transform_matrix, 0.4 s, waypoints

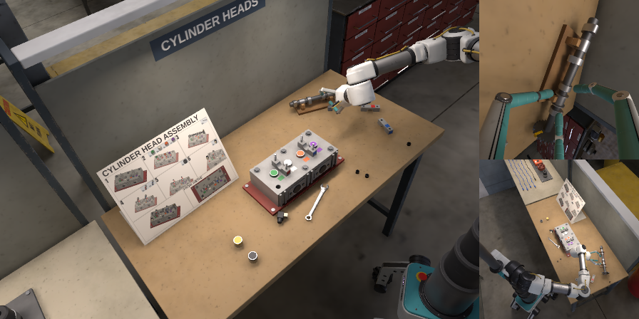R 609 -468 910, 47 -61 -64, 27 -60 76, 48, tips 0 -19 199, 31 18 200, -32 19 201. Base. Camera 398 783 1952, 32 -58 -75, -92 -38 -10
matrix: 0.843 0.268 0.466 0.609 0.526 -0.595 -0.608 -0.468 0.115 0.758 -0.643 0.910; gripper: 0.048; thumb: 0.000 -0.019 0.199; index: 0.031 0.018 0.200; middle: -0.032 0.019 0.201
base: 0.000 0.000 0.000

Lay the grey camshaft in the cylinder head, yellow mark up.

matrix: 0.843 0.268 0.466 0.609 0.526 -0.595 -0.608 -0.468 0.114 0.758 -0.642 0.910; gripper: 0.082; thumb: 0.000 -0.018 0.199; index: 0.041 0.023 0.200; middle: -0.068 0.040 0.200
